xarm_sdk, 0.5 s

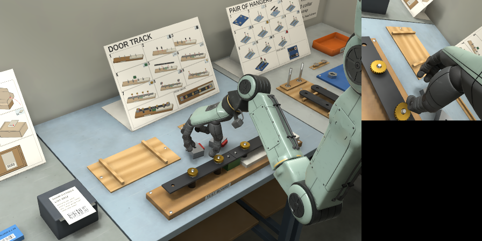R 562 44 937, 0 0 -100, 77 64 1, 50, tips 28 24 148, 31 93 150, 8 93 150, -13 48 79. Base. Camera -366 664 1812, 71 -41 -57, -48 -88 4
arm.set_servo_cartesian([562.5, 44.5, 936.8, 179.7, -0.1, 129.5])
arm.set_gripper_position(367)
arm.move_thumb(28.3, 23.8, 148.4)
arm.move_index(31.0, 92.6, 150.2)
arm.move_middle(7.7, 92.7, 149.8)
arm.move_ring(-13.3, 48.1, 79.4)
base.move(0.0, 0.0, 0.0)

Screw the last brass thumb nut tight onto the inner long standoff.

arm.set_servo_cartesian([514.0, 24.5, 932.2, 180.0, -0.2, 129.6])
arm.set_gripper_position(573)
arm.move_thumb(23.3, -3.5, 146.8)
arm.move_index(30.9, 92.1, 149.7)
arm.move_ring(-13.3, 48.1, 79.5)
base.move(0.3, 0.0, 0.0)
